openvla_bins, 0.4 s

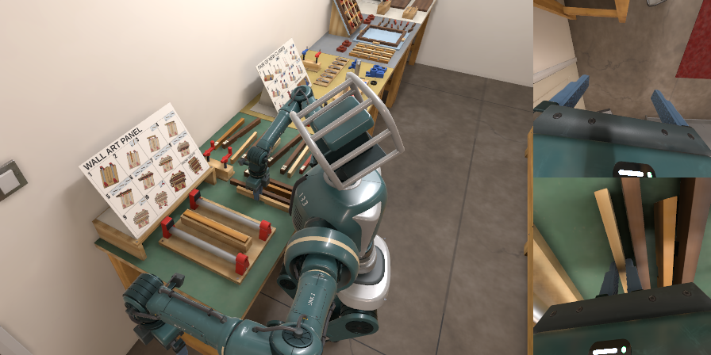R -35 73 1442, 0 73 68, 47 -60 64, 14. L -233 373 815, -1 73 68, 78 43 -45, 110. Base. Camera 1059, 1 -73 -68

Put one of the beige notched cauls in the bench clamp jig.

128 124 124 128 128 128 0 128 128 128 128 128 128 255 128 128 128
